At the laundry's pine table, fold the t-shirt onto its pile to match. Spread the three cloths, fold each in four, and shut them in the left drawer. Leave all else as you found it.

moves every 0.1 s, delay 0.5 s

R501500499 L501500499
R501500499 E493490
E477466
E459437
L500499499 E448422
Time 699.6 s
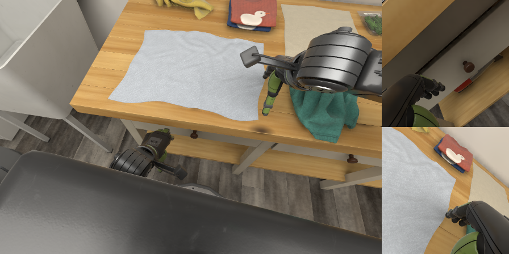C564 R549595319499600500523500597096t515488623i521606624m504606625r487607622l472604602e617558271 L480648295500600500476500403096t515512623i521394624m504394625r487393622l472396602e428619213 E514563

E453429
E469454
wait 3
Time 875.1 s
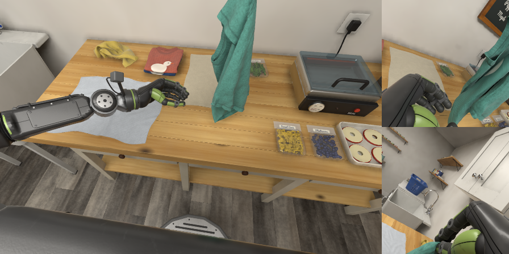C557 R531537356441579519425438524000t515541625i523552626m508552626r488547621l472549609e602557286 L495608341592534479478500402026t516472623i521432625m504430625r488428622l472426610e384577281 E508556

L511507495500500496500
L511507495500500496500
L511506496499499497500
L512505496499499497500
L513505496
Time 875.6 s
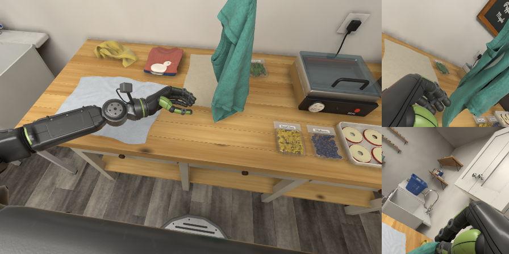C557 R531537356441579519425438524000t515541625i523552626m508552626r488547621l472549609e602557286 L500613339594527479478500402034t515478625i521429625m504428625r488428622l472426610e388588280 E508556

L515505495500500499500
L515504496500500499500
L515504496500500499500
L515504496500500499500
L515503495
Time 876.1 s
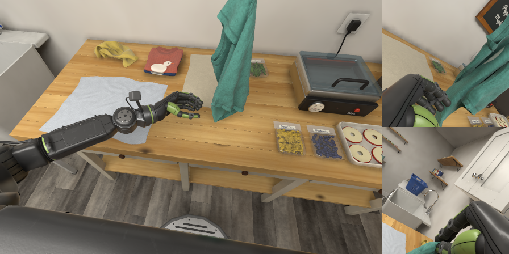C557 R531537356441579519425438524000t515541625i523552626m508552626r488547621l472549609e602557286 L507616338596520479479500402034t515478624i521429625m504428625r488428622l472426610e393596278 E508556

L512502496500500499500
L510501497
L509499502
L508496507
L507495508
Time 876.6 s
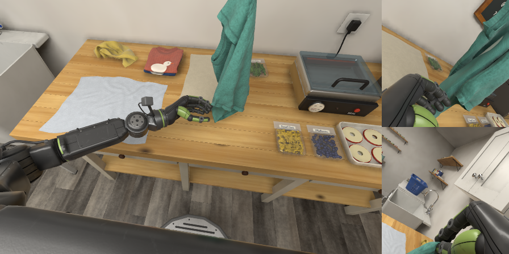C557 R531537356441579519425438524000t515541625i523552626m508552626r488547621l472549609e602557286 L515619336596518479478500402034t515478624i521429625m504428625r488428622l472426610e398600281 E508556

L505493506
L503491502500500500500
L501489500
L500487499
L501485498
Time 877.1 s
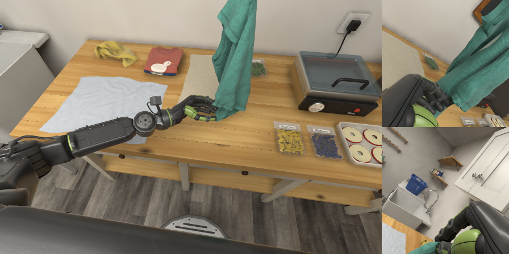C557 R531537356441579519425438524000t515541625i523552626m508552626r488547621l472549609e602557286 L520618338596517479478500402034t515478624i521429625m504428625r488428622l472426610e402600284 E508556

L501484498
L501485498
L501489498
L501492498
hold
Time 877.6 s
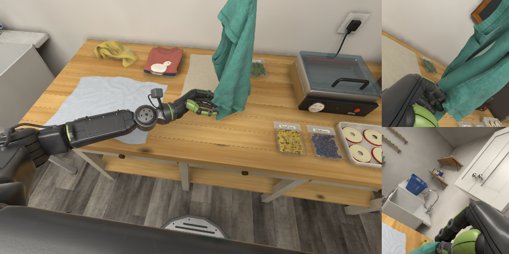C557 R531537356441578519425438524000t515541625i523552626m508552626r488547621l472549609e602557286 L520613340596517479478500402034t515478625i521429625m504428625r488428622l472426610e402595289 E508556

L500498498
hold
hold
hold
hold
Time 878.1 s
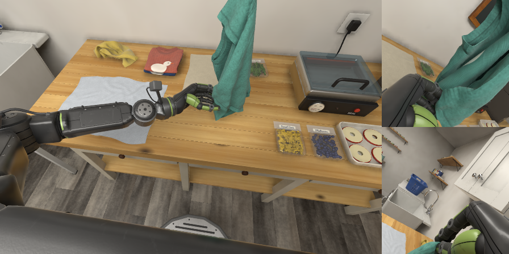C557 R531537356441578519425438524000t515541625i523552626m508552626r488547621l472549609e602557286 L521608339596517479478500402034t515478625i521429625m504428625r488428622l472426610e400587294 E508556

hold
L501498497
hold
hold
hold
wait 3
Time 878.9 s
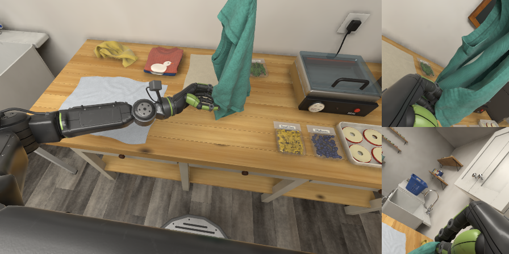C557 R531537356441578519425438524000t515541625i523552626m508552626r488547621l472549609e602557286 L521608339596517479478500402034t515478625i521429625m504428625r488428622l472426610e400586294 E508556

hold
L501499499
L501499500501500501500
L501499501501500503500
L501499503501500504500
L502499504501500505500
L502500504501500506500
L501499503501500506500
L500499502501500505500
L500499502501500503500
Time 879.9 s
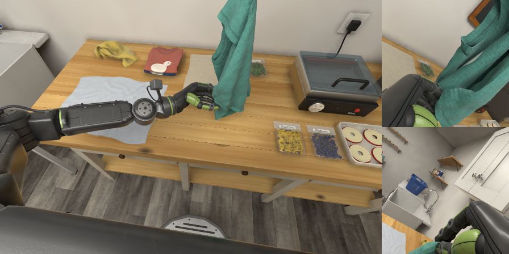C557 R531537356441579519425438524000t515541625i523552626m508552626r488547621l472549609e602557286 L521608340596519479478500402034t515478625i521429625m504428625r488428622l472426610e401584295 E508556

L500500501501500502500
hold
hold
hold
hold
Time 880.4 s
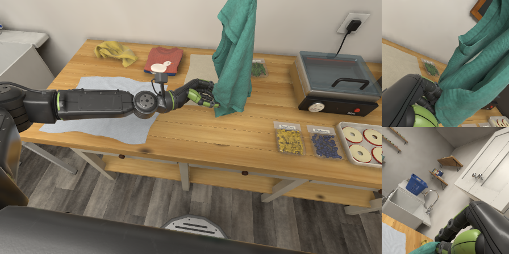C557 R531537356441578519425438524000t515541625i523552626m508552626r488547621l472549609e602557286 L521608343593529479478500402034t515478625i521429625m504428625r488428622l472426610e402573301 E508556

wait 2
L501498497t500494500i500504500m500505500r500505500l500504500
hold
L501497497t500495500i500504500m500505500r500505500l500504500
L501497497t500495500i500504500m500505500r500505500l500505500
L501497496t500495500i500504500m500505500r500505500l500505500
L501498496i500504500m500505500r500505500l500506500
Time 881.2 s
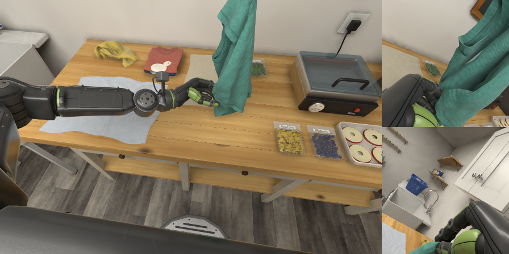C557 R531537356441578519425438524000t515541625i523552626m508552626r488547621l472549609e602557286 L521608344593531479478500402034t515478625i521429625m504429625r488428622l472426610e403571302 E508556

L501498497t500495500i500505500m500505500r500505500l500506500
L501497497t500495500i500505500m500505500r500505500l500506500
L501497496t500495500i500505500m500505500r500505500l500506500
L501497497t500495500i500505500m500505500r500505500l500506500
Lt500495500i500505500m500505500r500505500l500506500e504506501
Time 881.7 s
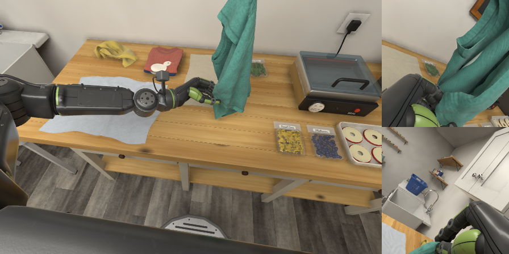C557 R531537356441578519425438524000t515541625i523552626m508552626r488547621l472549609e602557286 L521607343593531479478500402017t515469625i521436625m504437625r488437622l472434610e403570303 E508556

Lt500495500i500505500m500505500r500506500l500506500
Lt500494500i500505500m500505500r500506500l501506499
L500499498t500494500i500506500m500506500r500505500
Lt500493499i500507498
Lt501487495i499508497m500505497l500501500
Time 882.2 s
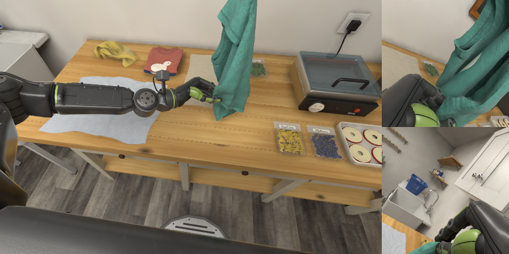C557 R531537356441578519425438524000t515541625i523552626m508552626r488547621l472549609e602557286 L521606342593531480478500402002t515462625i521444625m504445625r488445622l472444610e403569303 E508556

Lt504467487i498517493m501511495
R500500498500501500500 L498498498t507452475i497524488m502514492
R501500497500503500500 L495497498500500501500t508449471i497525486m502515491
R502500496500505499500 L491495497
R502501495500508500500 L487493497501500502500
